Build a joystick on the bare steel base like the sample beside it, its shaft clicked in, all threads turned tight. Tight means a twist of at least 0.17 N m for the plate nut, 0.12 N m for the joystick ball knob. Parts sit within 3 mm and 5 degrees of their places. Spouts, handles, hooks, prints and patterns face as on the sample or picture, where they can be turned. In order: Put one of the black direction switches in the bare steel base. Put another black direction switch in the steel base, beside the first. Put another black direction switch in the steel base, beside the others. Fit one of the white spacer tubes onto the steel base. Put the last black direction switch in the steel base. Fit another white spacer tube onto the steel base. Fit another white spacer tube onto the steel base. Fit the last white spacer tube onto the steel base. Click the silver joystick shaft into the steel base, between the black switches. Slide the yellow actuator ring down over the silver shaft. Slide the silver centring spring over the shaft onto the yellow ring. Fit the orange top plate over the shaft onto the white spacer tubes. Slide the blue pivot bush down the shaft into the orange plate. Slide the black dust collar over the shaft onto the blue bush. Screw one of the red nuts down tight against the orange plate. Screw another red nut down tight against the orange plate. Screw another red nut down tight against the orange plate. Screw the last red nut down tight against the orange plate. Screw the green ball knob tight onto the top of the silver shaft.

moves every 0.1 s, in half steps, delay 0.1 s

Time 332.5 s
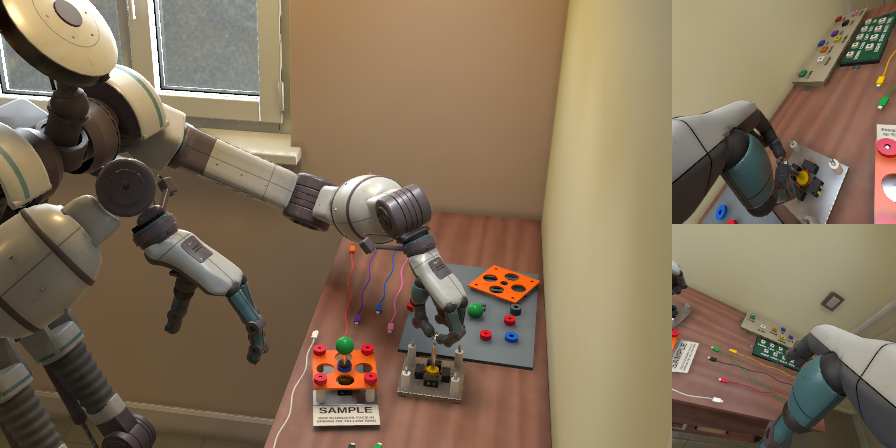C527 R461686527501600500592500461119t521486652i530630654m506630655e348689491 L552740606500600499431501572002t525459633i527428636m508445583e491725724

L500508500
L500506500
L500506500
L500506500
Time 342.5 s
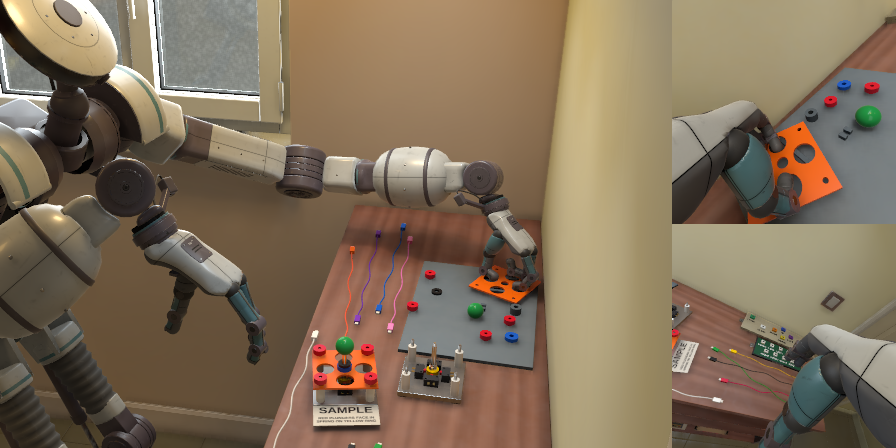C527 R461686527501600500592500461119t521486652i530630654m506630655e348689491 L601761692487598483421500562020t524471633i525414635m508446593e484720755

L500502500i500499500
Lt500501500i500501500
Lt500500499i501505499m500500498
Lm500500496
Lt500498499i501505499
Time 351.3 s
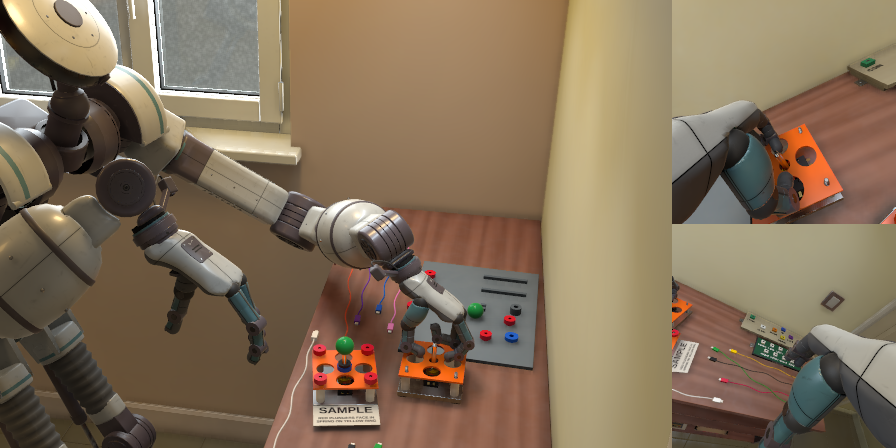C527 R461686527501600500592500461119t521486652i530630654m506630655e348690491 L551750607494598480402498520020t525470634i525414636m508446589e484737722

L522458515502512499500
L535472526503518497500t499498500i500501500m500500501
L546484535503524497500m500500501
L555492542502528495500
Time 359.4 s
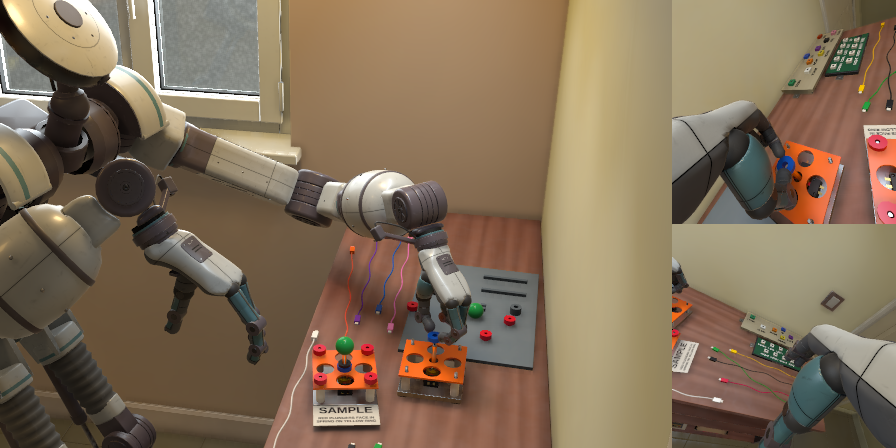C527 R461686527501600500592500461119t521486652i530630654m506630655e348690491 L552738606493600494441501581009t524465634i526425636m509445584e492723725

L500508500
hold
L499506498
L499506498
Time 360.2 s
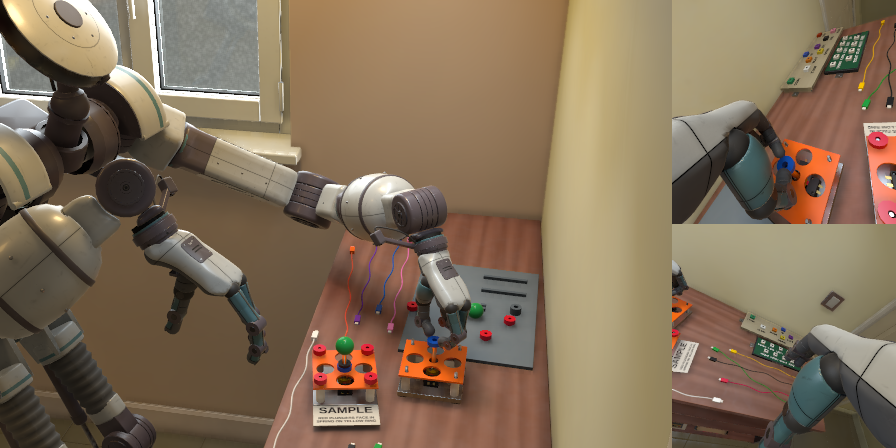C527 R461686527501600500592500461119t521486652i530630654m506630655e348690491 L552741606494600494441501581009t524465634i526425636m509445584e492724725

L500508500
L500512500
L500516500t500498499
L502502499
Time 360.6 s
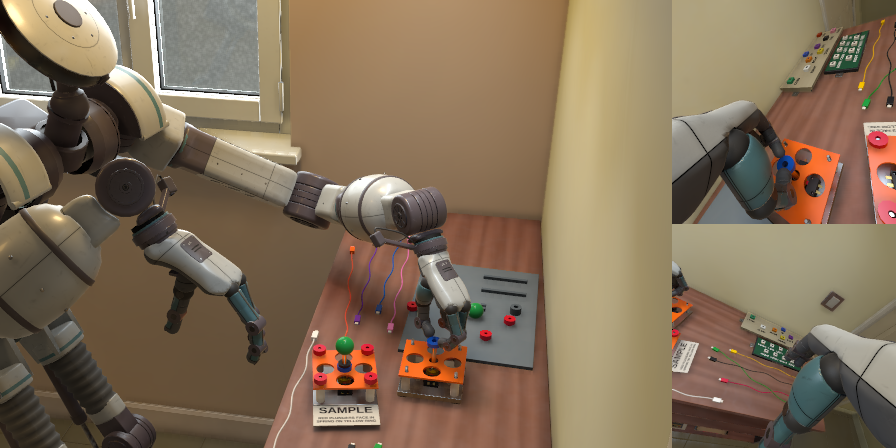C527 R461686527501600500592500461119t521486652i530630654m506630655e348690491 L552741605494600494441501581009t524464633i526425635m509445584e491725725

L500500500i501504498m500500499
Lt500498499m500500498
hold
L500502500m500499498
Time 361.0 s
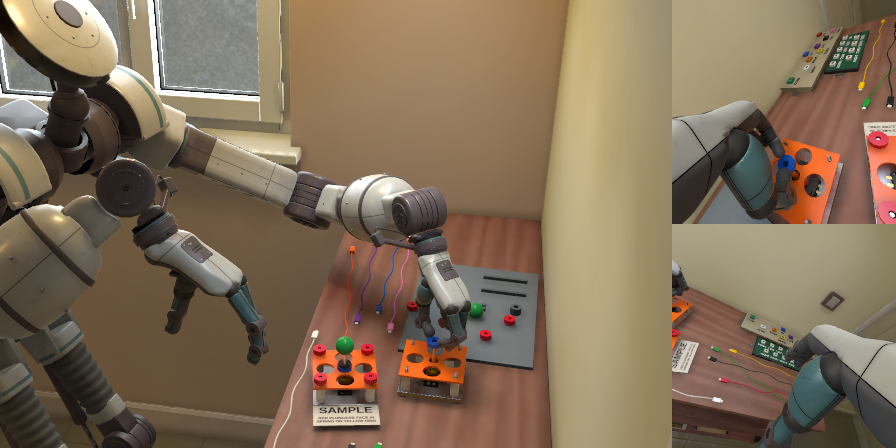C527 R461686527501600500592500461119t521486652i530630654m506630655e348690491 L552741605493600494441501581009t524464633i527425635m509445584e491725725

hold
hold
Lt500497498m500500499
L502504499i501505498m500500498
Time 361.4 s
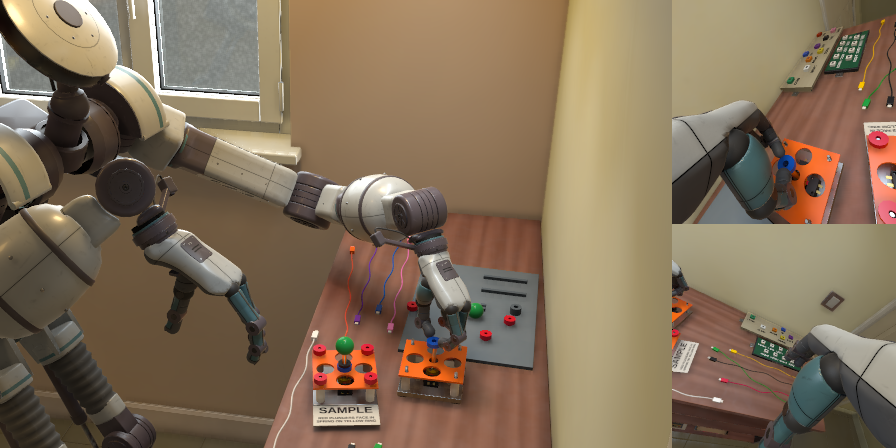C527 R461686527501600500592500461119t521486652i530630654m506630655e348690491 L552741605493600494441501581009t524464633i527425635m509444582e491725725

hold
L501504502m500500498
hold
L499504503
L498506501
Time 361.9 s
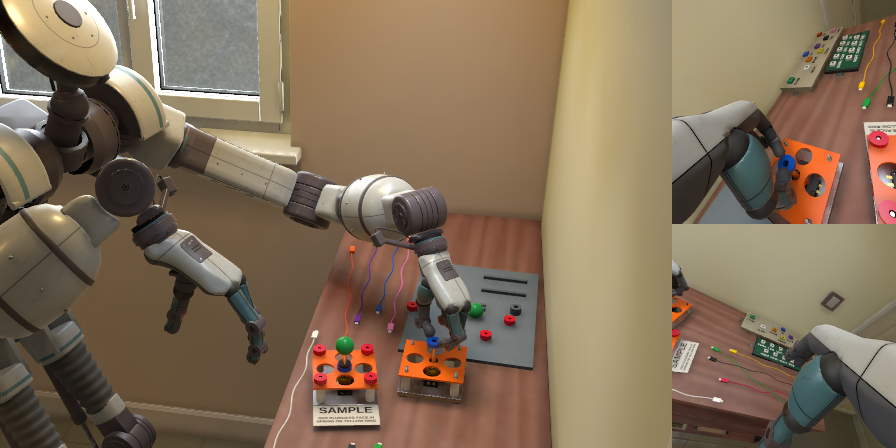C527 R461686527501600500592500461119t521486652i530630654m506630655e348690491 L552741606494600494441501581009t524464633i527424635m509445579e491725725

hold
L497506499
L499506498
hold
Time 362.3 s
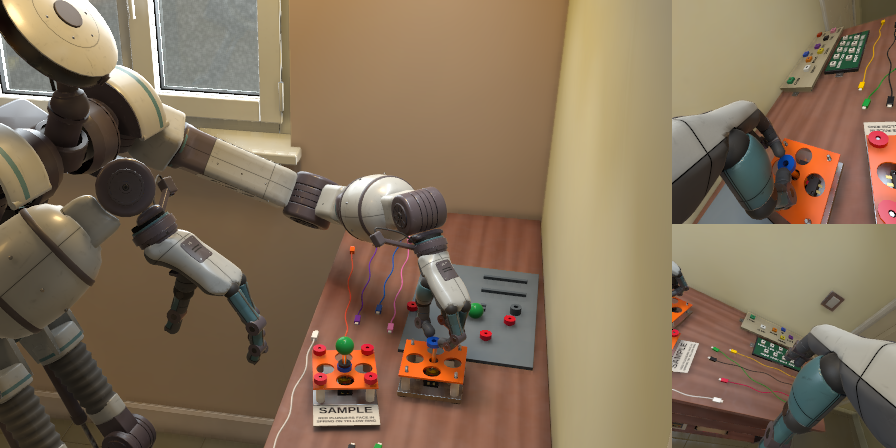C527 R461686527501600500592500461119t521486652i530630654m506630655e348690491 L552741606494600494441501581009t524464633i527424635m509445579e491725725

L502506499
hold
L500508500
L500510500
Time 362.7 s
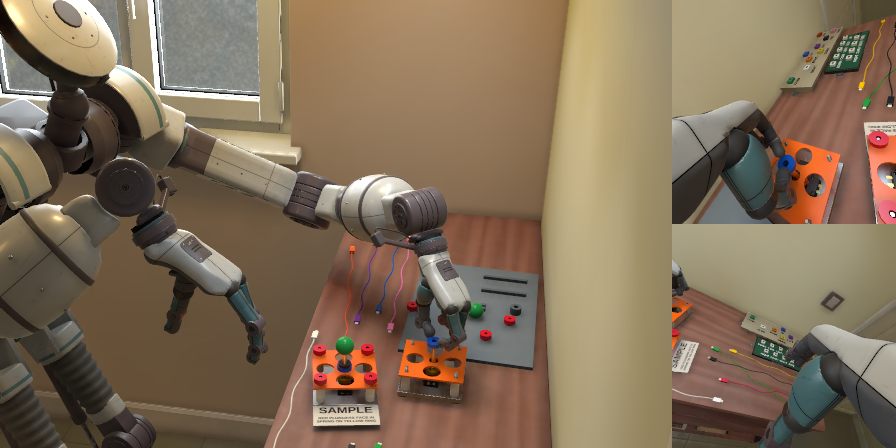C527 R461686527501600500592500461119t521486652i530630654m506630655e348690491 L552741605494600494441501581009t524464633i527424635m509445579e491725725

L500514500
hold
hold
L500514500
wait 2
L500512500
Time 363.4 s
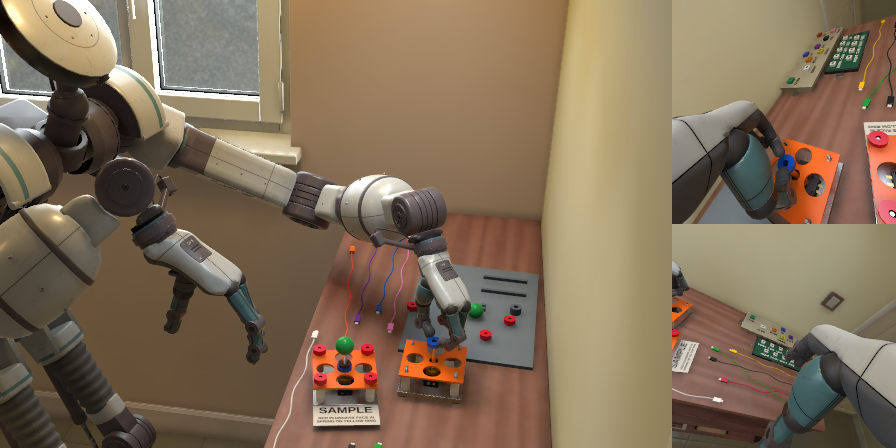C527 R461686527501600500592499461119t521486652i530630654m506630655e348690491 L552742606494600494441502581009t524464633i527424635m509445579e491725725

L501508502
L501504504
hold
L501506502
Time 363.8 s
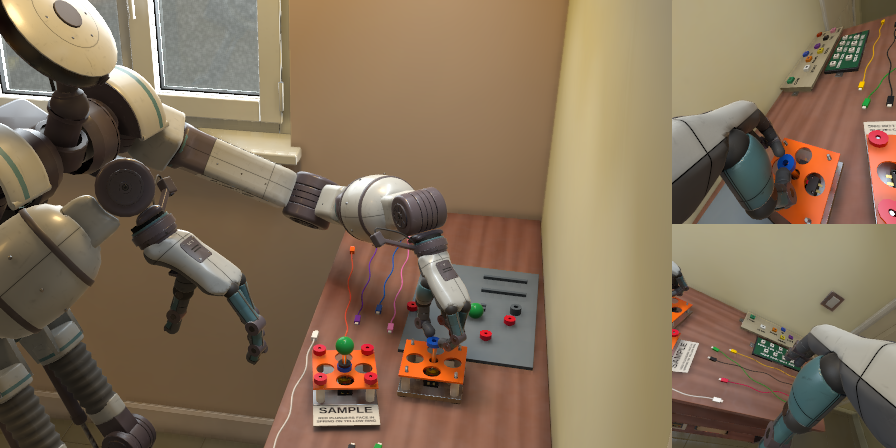C527 R461686527501600500592500461119t521486652i530630654m506630655e348690491 L552742606494600494441501581009t524464633i527424635m509445579e491725725

L501510502
L501516502
L501520502
L501524502
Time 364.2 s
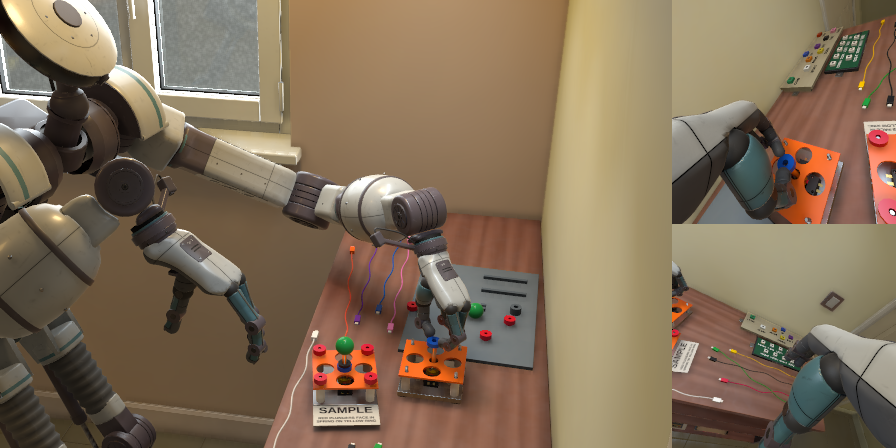C527 R461685527501600500592499461119t521486652i530630654m506630655e348690491 L552742606494600493441502581009t524464633i527424635m509445579e491725726

L502502499500500500500
L503502501501500502500
hold
hold
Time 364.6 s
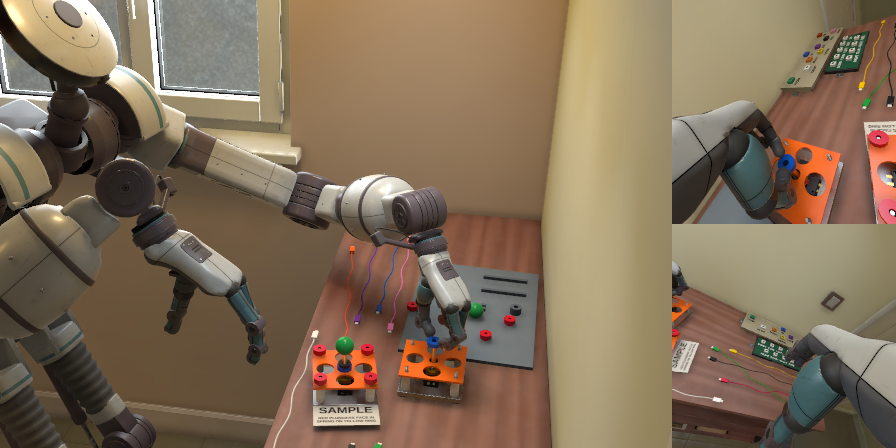C527 R461686527501600500592500461119t521486652i530630654m506630655e348690491 L552741606493600493441501581009t524464633i527424635m509445579e491725726

hold
hold
hold
hold
L500506500
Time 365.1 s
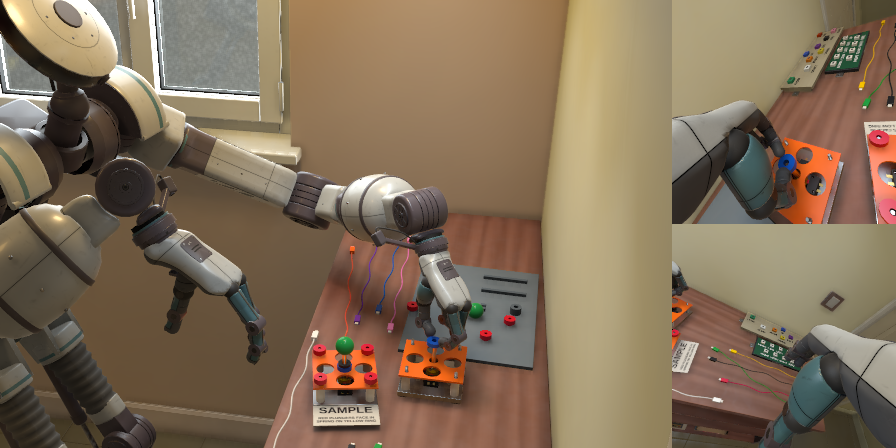C527 R461686527501600500592500461119t521486652i530630654m506630655e348690491 L552741606493600493441501581009t524464633i527424635m509445579e491725726

hold
L499508503
hold
L499508503
L498508501
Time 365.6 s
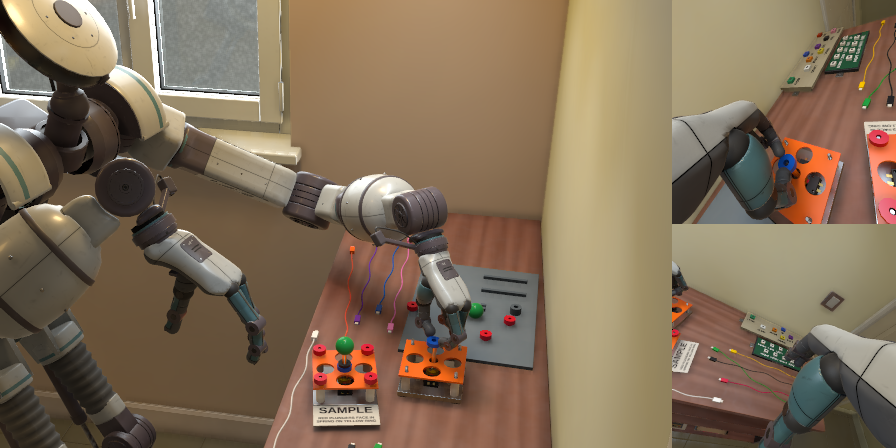C527 R461686527501600500592500461119t521486652i530630654m506630655e348690491 L552741606493600493441501581009t524464633i527424635m509445579e491725726

hold
L497508499
L499508498
hold
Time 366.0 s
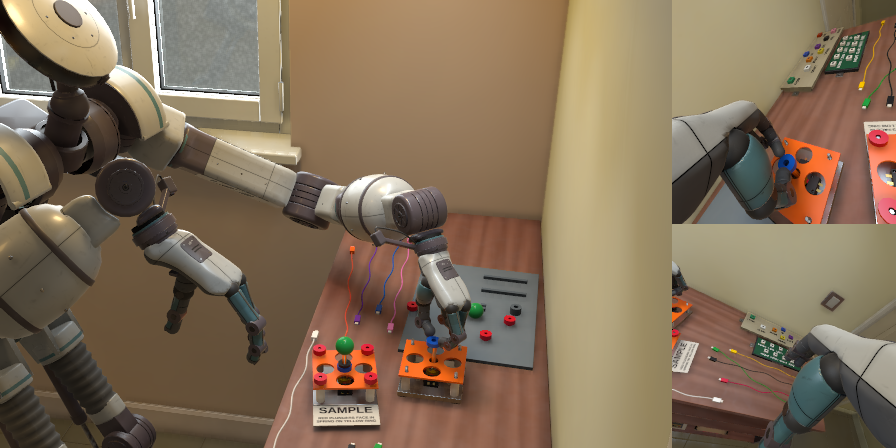C527 R461686527501600500592500461119t521486652i530630654m506630655e348690491 L552742606493600493441501581009t524464633i527424635m509445579e491725726

L502510499
hold
L500510500
L498514501
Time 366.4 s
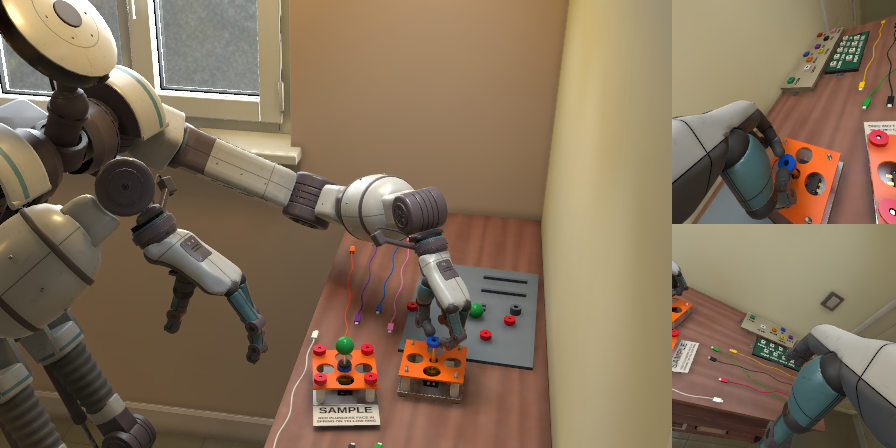C527 R461686527501600500592499461119t521486652i530630654m506630655e348690491 L552742606493600493441501581009t524464633i527424635m509445579e491725726

L500516500
L500516500
L500516500
hold
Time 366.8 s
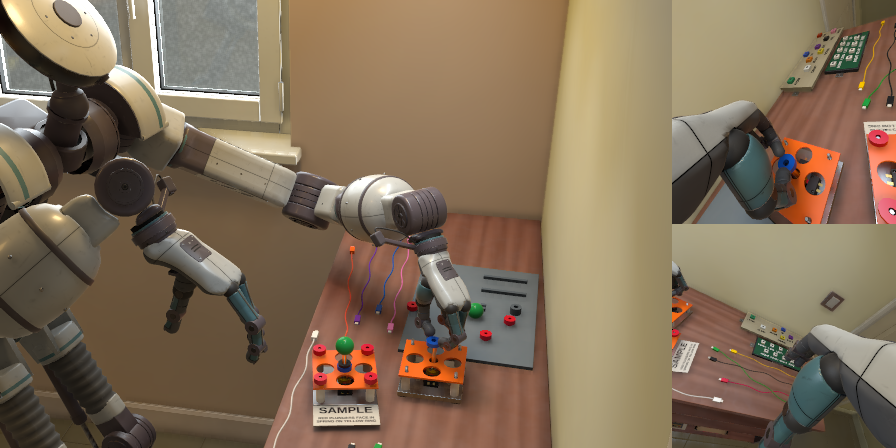C527 R461686527501600500592499461119t521486652i530630654m506630655e348690491 L552742606493600493441502581009t524464633i527424635m509445579e491725726

hold
L500514500503500501500
L501510502t501497499i500505499
L499506503
hold
L499510503
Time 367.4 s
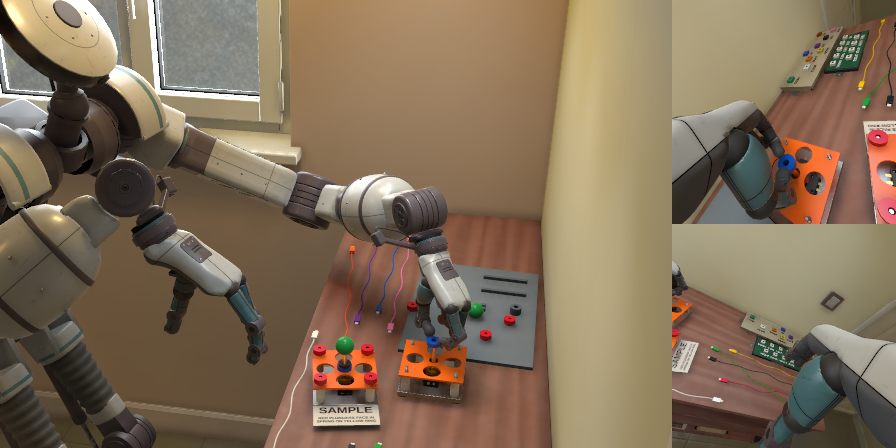C527 R461686527501600500592500461119t521486652i530630654m506630655e348690491 L552742606493600494441501581009t524464633i526424635m509445579e491725726

L499514503
L501518502
L501524502
L499528503
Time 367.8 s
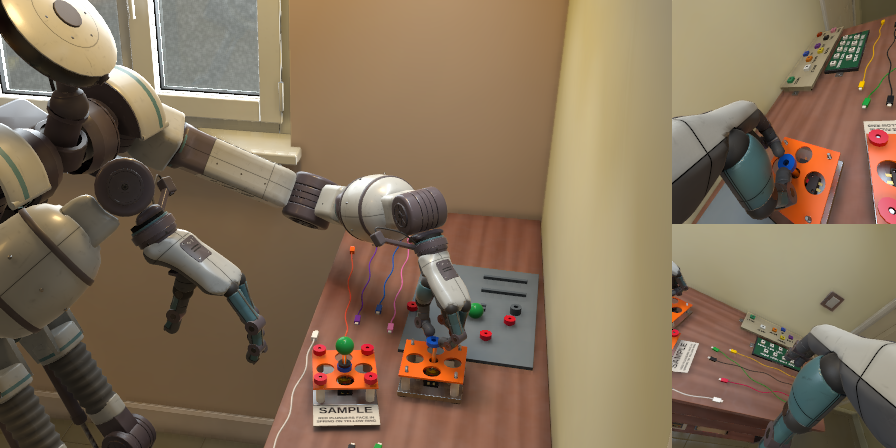C527 R461685527501600500592499461119t521486652i530630654m506630655e348690491 L552742606493600494441501581009t525464633i527424635m509445579e491725726

L498528501
L500520500
L497520499
L496518499
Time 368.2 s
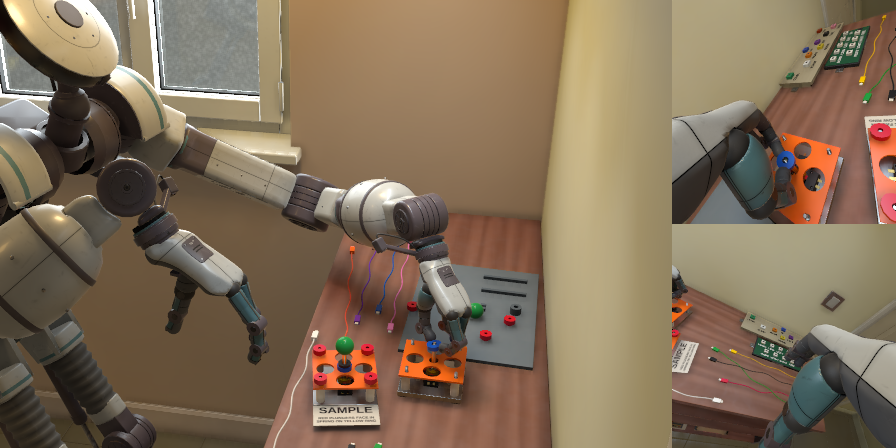C527 R461686527501600500592500461119t521486652i530630654m506630655e348690491 L553746607493600494441501581008t524463632i526424635m509445579e490727726

L496518499
L496516499
L496516499
L496514499
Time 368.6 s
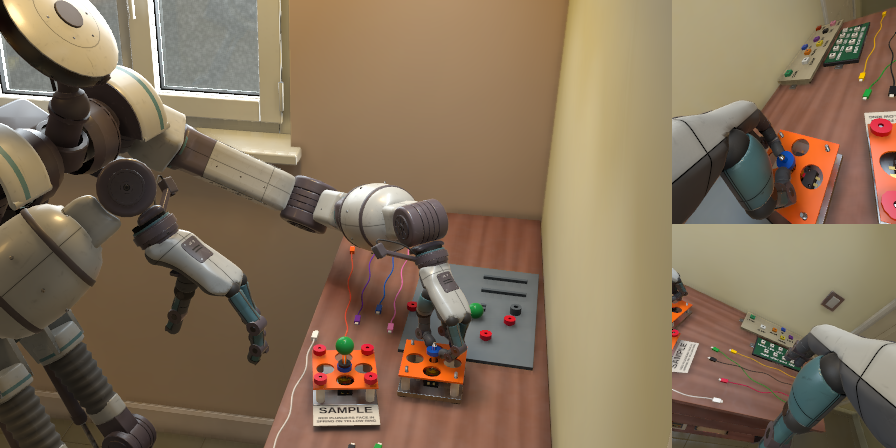C527 R461686527501600500592500461119t521486652i530630654m506630655e348690491 L553748607493600494441500581008t524463632i526424635m509445579e490728726

L496514499
L496512499
L496512499
L496510499
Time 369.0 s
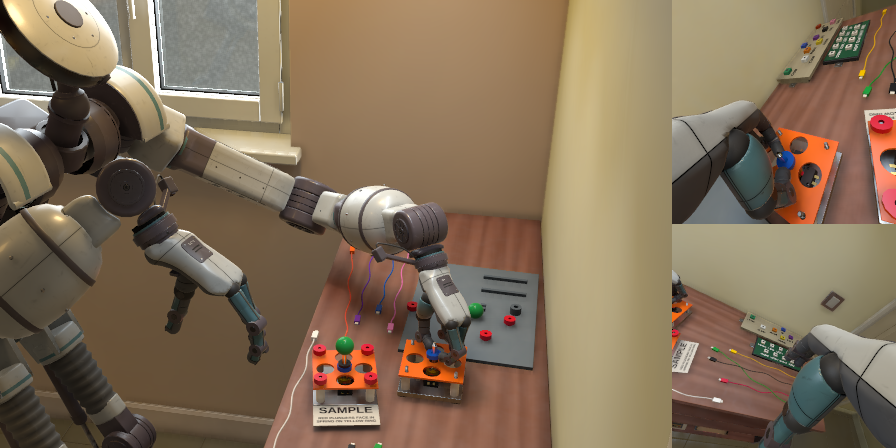C527 R461686527501600500592500461119t521486652i530630654m506630655e348690491 L553750607493600494441500581008t524463632i526424635m509445579e489729726

L496510499
L496508499
hold
L496504499
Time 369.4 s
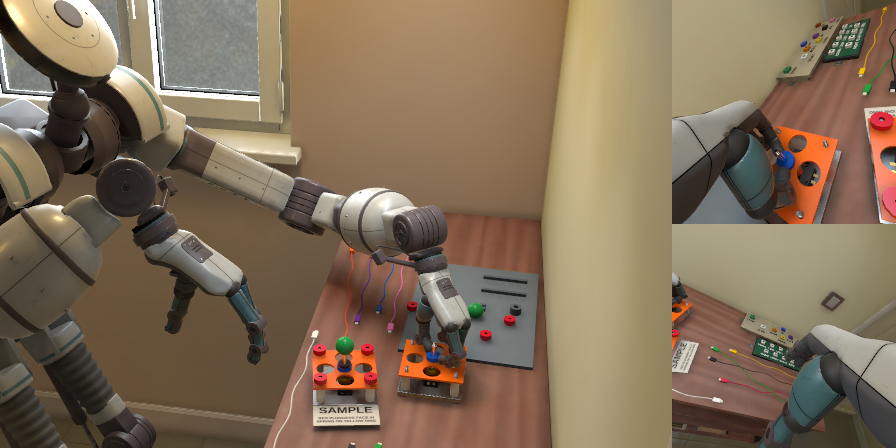C527 R461686527501600500592500461119t521486652i530630654m506630655e348690491 L553752607493600494441500581008t524463632i526424635m509445579e489729726

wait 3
L498504501
L498506501500494500500
L496506501500480500500
L494504502499468498500
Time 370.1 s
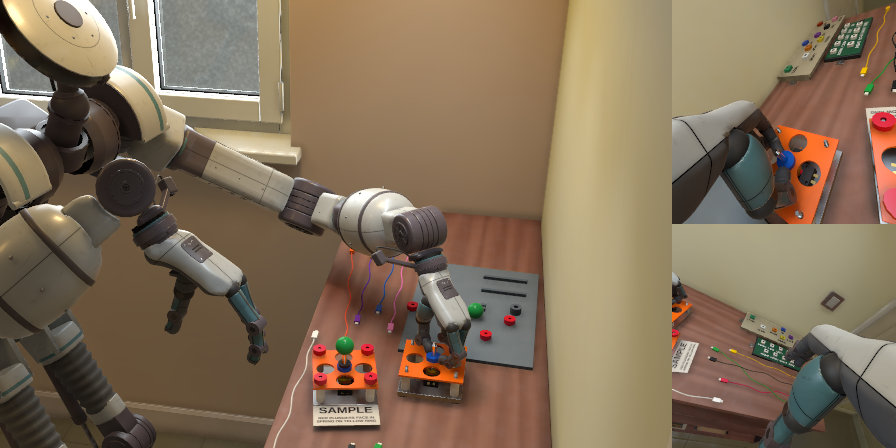C527 R461686527501600500592500461119t521486652i530630654m506630655e348690491 L553752607493600494438500579008t524463632i526424635m509445579e489729726

L494504502501462497500
L494504502502460499500
L494506502502460499500
L494506502500460500500
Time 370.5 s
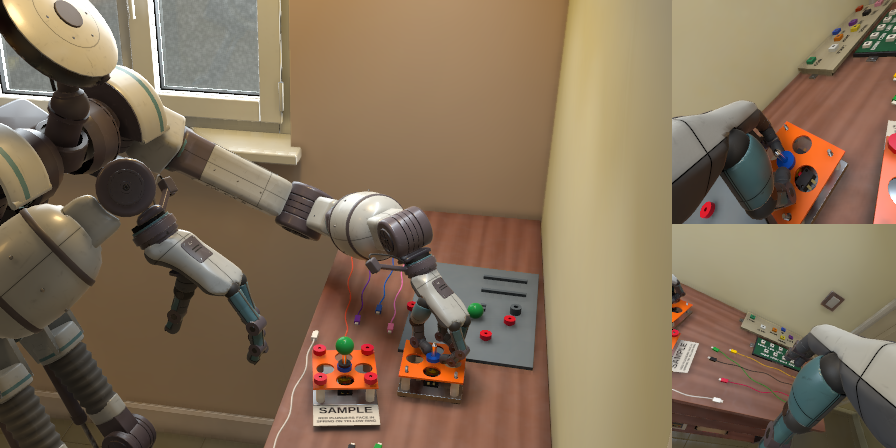C527 R461686527501600500592500461119t521486652i530630654m506630655e348690491 L552752607494600492420500560008t524463632i526424635m509445579e487732726

L494506502500460500500
L494506502502458499500
L494506500502458499500
L494504500502460499500
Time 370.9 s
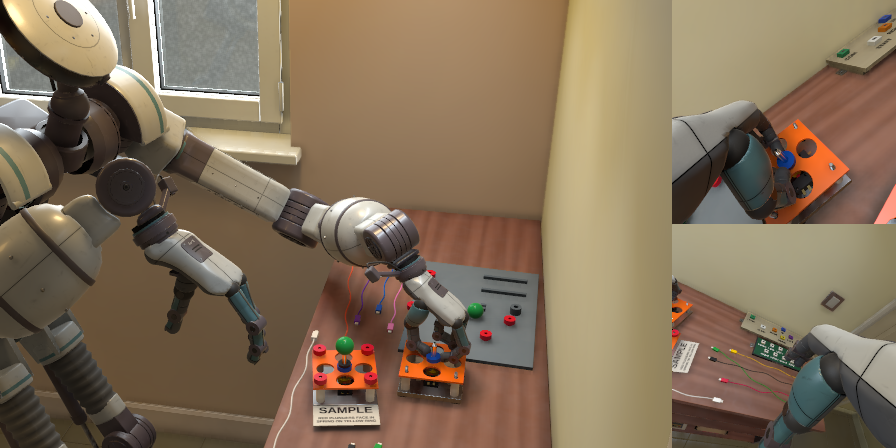C527 R461686527501600500592500461119t521486652i530630654m506630655e348690491 L552752608496599491407500536008t523463632i526424635m509445579e485735723

L494506500502460499500
L493506498502466499500
L495506498502478499500
L497506499502492499500
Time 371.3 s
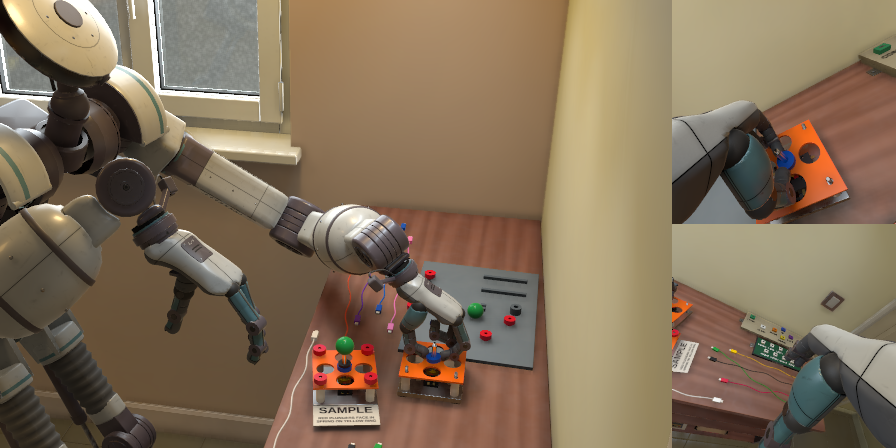C527 R461686527501600500592500461119t521486652i530630654m506630655e348690491 L551752608499599490401500512008t523463632i526424635m509445579e484738717

L497504499
hold
hold
L500500500500500500500
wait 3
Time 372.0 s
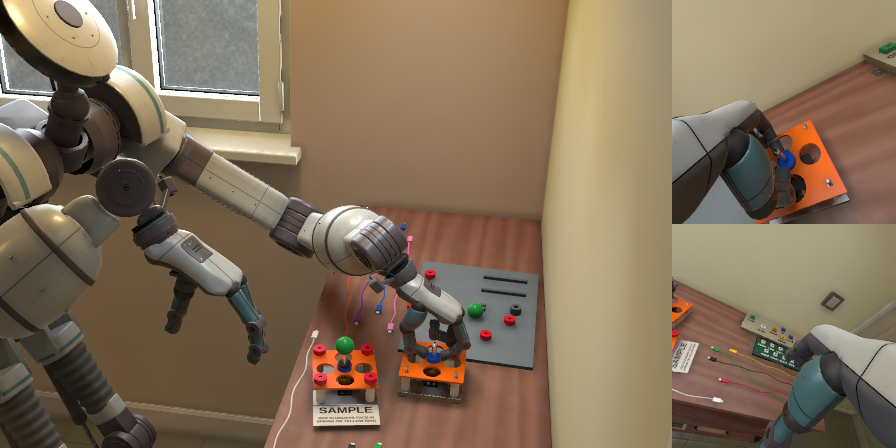C527 R461686527501600500592500461119t521486652i530630654m506630655e348690491 L551752608499600490401500510008t524463633i526424635m509445579e484738716

L500500500
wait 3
Lt500498499
Lt500499500i500502500
Lt500501500i500499500
hold
Lt500501500i500499500
Lt500502500i500499500
Lt500503500i499497500
Lt500504500i499496500
Lt500501500
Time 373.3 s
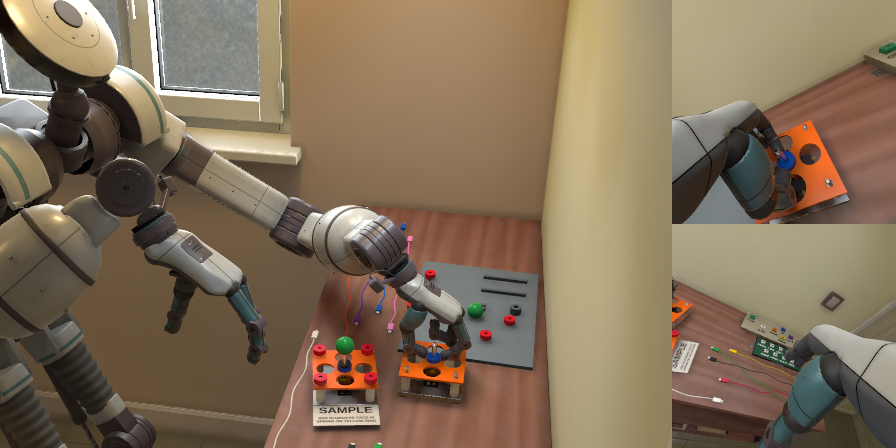C527 R461686527501600500592500461119t521486652i530630654m506630655e348690491 L551752608499600490401500510012t523466633i526422635m509445579e484738716

Li499497500
L500500500i500498500
L499494498
L497488499
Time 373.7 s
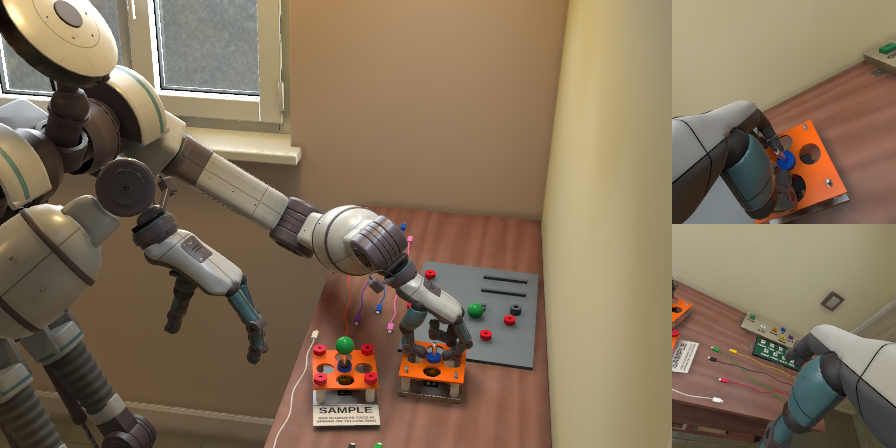C527 R461686527501600500592500461119t521486652i530630654m506630655e348690491 L551752608499600490401500510015t523467633i526418635m509445579e484738716

L498476507i500499500m500501504
L500470519502502499500t501499500m500501508
L505472539502506499500m500502509
L507482557502510499500m500500508
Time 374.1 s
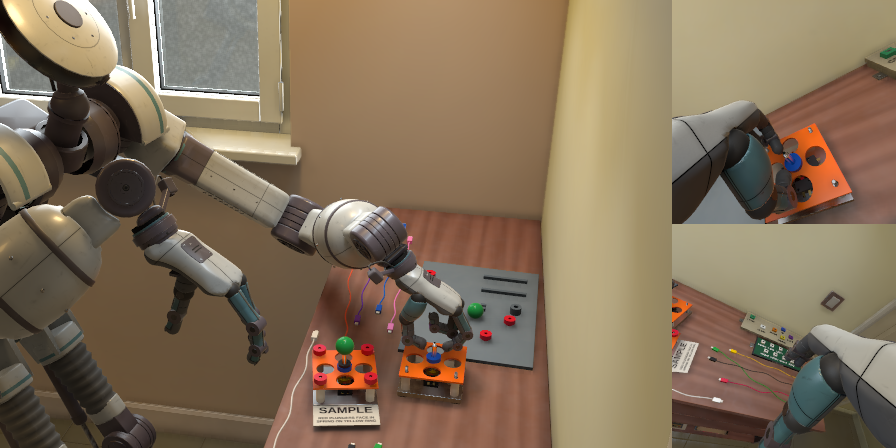C527 R461686527501600500592500461119t521486652i530630654m506630655e348690491 L551747610500600491401501511014t524466633i526417635m509446584e485737717

L512492583502512499500m500500506
L513496597500514500500m500499504e487486596
L516500611501516502500
L513502616503516501500m500500501
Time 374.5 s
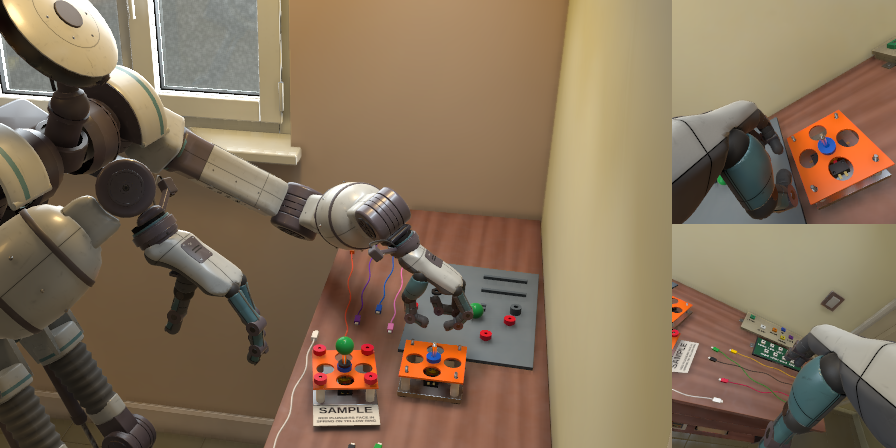C527 R461686527501600500592500461119t521486652i530630654m506630655e348690491 L554745627500600492402501520014t524466633i526417635m509446592e484735731

L514504620502516499500t500500501m500500501
L516506617502518499500
L516508619503518501500e464466610
L516508617503518501500
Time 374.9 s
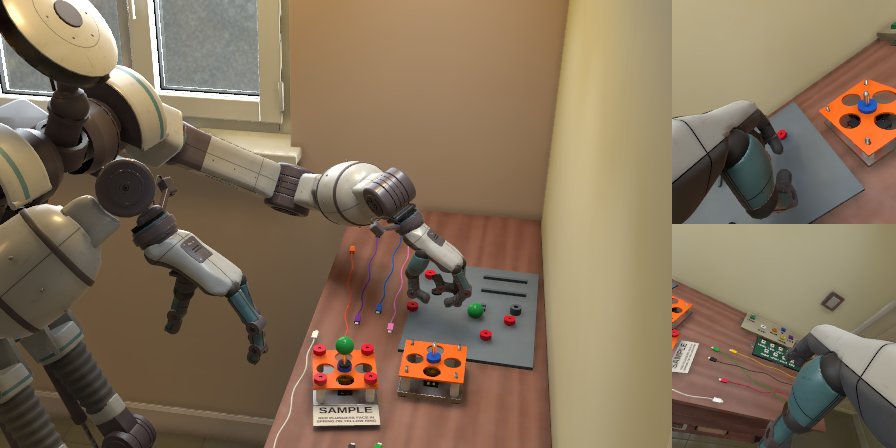C527 R461686527501600500592499461119t521486652i530630654m506630655e348690491 L557746651499600494405501532014t524466633i526417635m509446593e478731754

L516510617502516499500
L514512612502516499500
L512514602500514500500
L511516587501512502500
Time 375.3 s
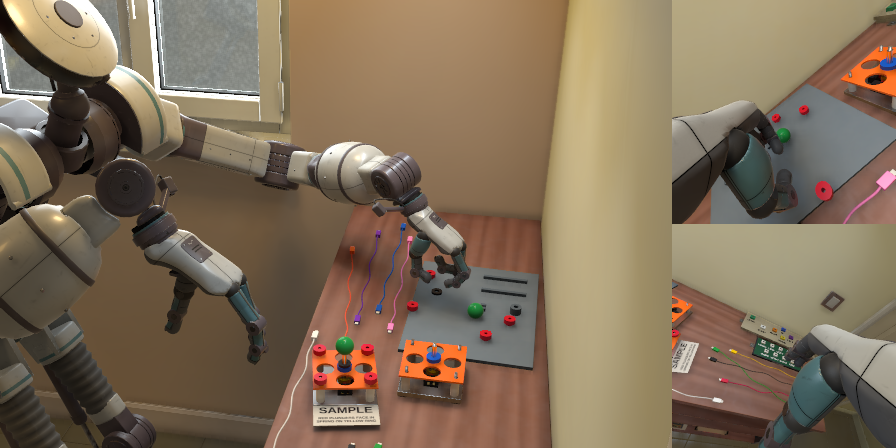C527 R461686527501600500592499461119t521486652i530630654m506630655e348690491 L560748674500600496410501543014t524466634i526417635m509446593e470723774

L508526565501508502500
L507530544502506499500
L503532522
L503524508500502500500
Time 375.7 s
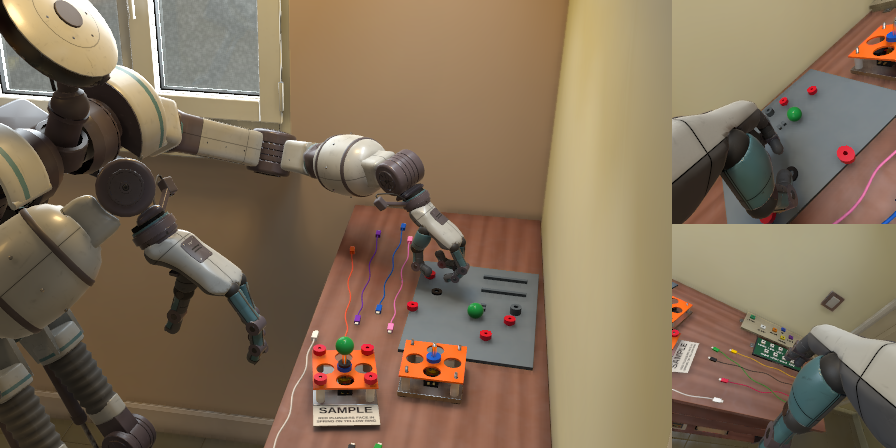C527 R461686527501600500592500461119t521486652i530630654m506630655e348690491 L561753686499600497412501548014t524466634i526417635m509446593e464719783

L500516500
hold
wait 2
L503504501
L503512501
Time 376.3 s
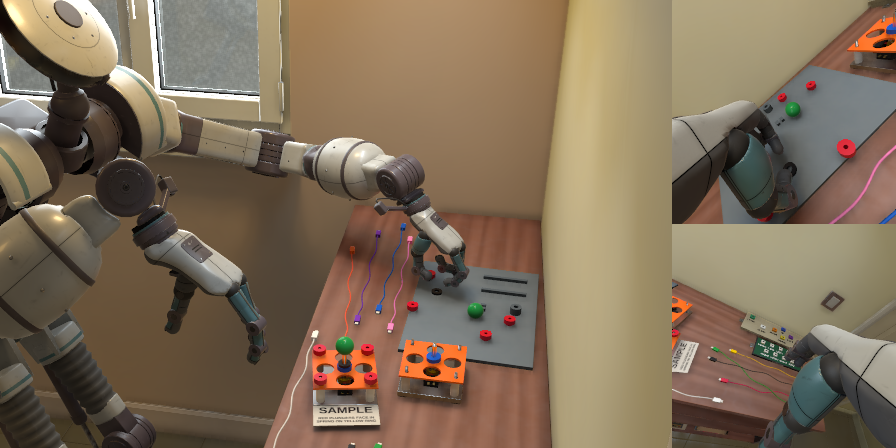C527 R461686527501600500592500461119t521486652i530630654m506630655e348690491 L561756686499600497413501549014t524466634i526417635m509446593e463719784

L503520501
L500522500
L500522500
L500520500
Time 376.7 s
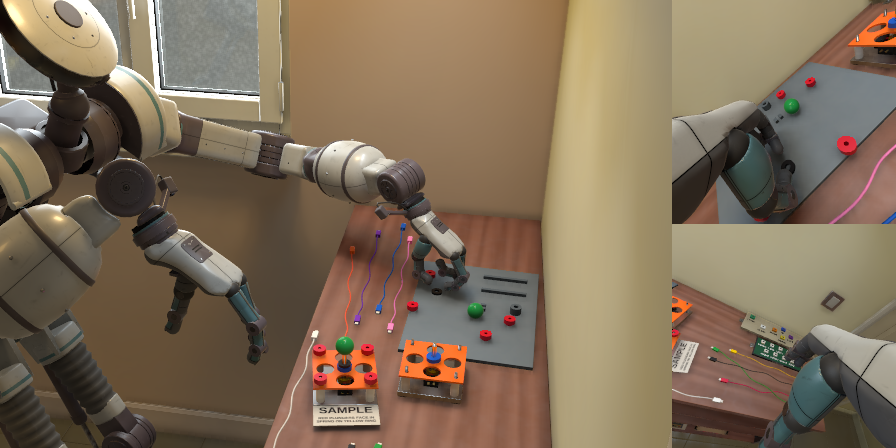C527 R461686527501600500592500461119t521486652i530630654m506630655e348690491 L562759686499600497413501549014t524466634i526417635m509446593e462721784

L500516500
L500510500
hold
hold
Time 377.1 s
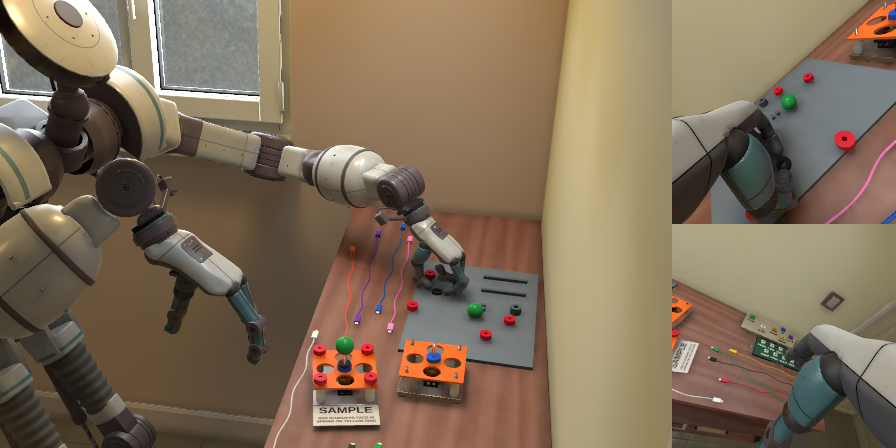C527 R461686527501600500592500461119t521486652i530630654m506630655e348690491 L562762686499600497413501549014t524466634i526417635m509446593e462722784

Lt500499500i500502500
Lt500495500i500505500
hold
Li501505500
Li501505500
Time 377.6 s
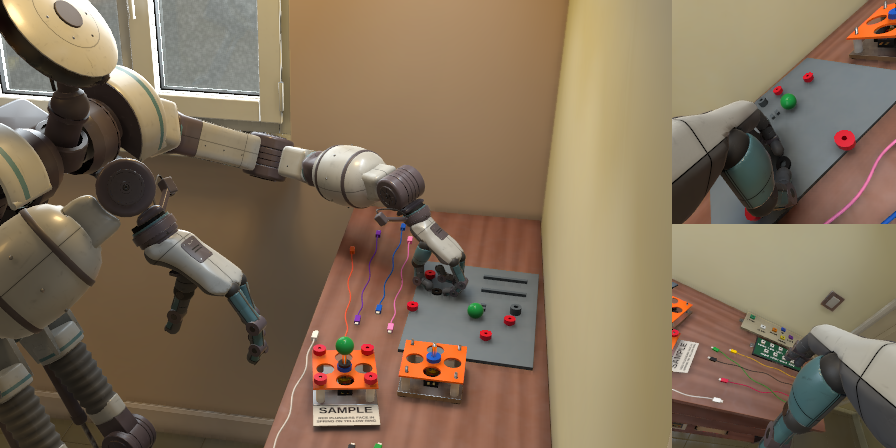C527 R461686527501600500592500461119t521486652i530630654m506630655e348690491 L562762686499600497413501549009t524463634i526421635m509446593e462722784

Li501505500
Lt500503500i500501500
Lt500500499i500501499m500500499
Lt501498498i500501498m500501496
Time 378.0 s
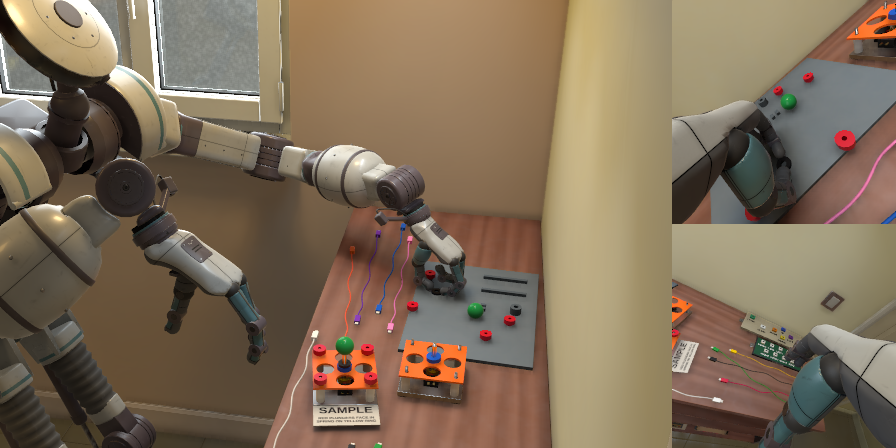C527 R461686527501600500592500461119t521486652i530630654m506630655e348690491 L562762686499600497413501549006t524462634i527425636m509446593e462722784

Lt500496498i500504498
Lm500500496
Lm500500496
Lm500500496
